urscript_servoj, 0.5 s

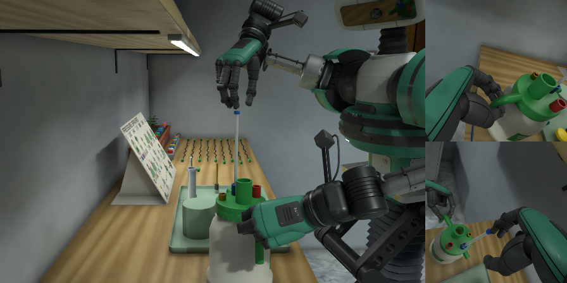R joints 112 28 -78 109 84 -78 48, 418 57 395, -1 0 -100, 80 61 -1, 40, tips 15 19 124, 24 74 126, 6 74 125, -10 41 66, -22 39 60. L joints 18 96 -41 125 137 -10 6, 418 212 179, 1 -81 -59, -100 -7 7, 11, tips 15 -35 123, 24 -61 125, 7 -61 125, -11 -43 56, -22 -42 51. Torso joints 282. Base. Camera 622 859 474, -17 -96 -20, -98 17 1
servoj([1.9534, 0.4873, -1.3697, 1.9089, 1.4712, -1.3572, 0.8376]) # right
rq_move(150) # right
set_thumb([0.015, 0.019, 0.124]) # right
set_index([0.024, 0.074, 0.126]) # right
set_middle([0.006, 0.074, 0.125]) # right
set_ring([-0.010, 0.041, 0.066]) # right
set_little([-0.022, 0.039, 0.060]) # right
servoj([0.3200, 1.6791, -0.7195, 2.1839, 2.3857, -0.1737, 0.1131]) # left
rq_move(226) # left
set_thumb([0.015, -0.035, 0.123]) # left
set_index([0.024, -0.061, 0.125]) # left
set_middle([0.007, -0.061, 0.125]) # left
set_ring([-0.011, -0.043, 0.056]) # left
set_little([-0.022, -0.042, 0.051]) # left
set_torso([0.282])
set_base([0.000, 0.000, 0.0000])

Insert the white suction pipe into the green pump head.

servoj([1.9351, 0.4901, -1.3831, 1.9276, 1.4471, -1.3431, 0.8530]) # right
set_thumb([0.015, 0.020, 0.124]) # right
servoj([0.3110, 1.6776, -0.7093, 2.1835, 2.3722, -0.1744, 0.1275]) # left
rq_move(255) # left
set_thumb([0.020, -0.065, 0.109]) # left
set_index([0.021, -0.044, 0.118]) # left
set_middle([0.005, -0.047, 0.118]) # left
set_base([0.000, 0.000, 0.0001])
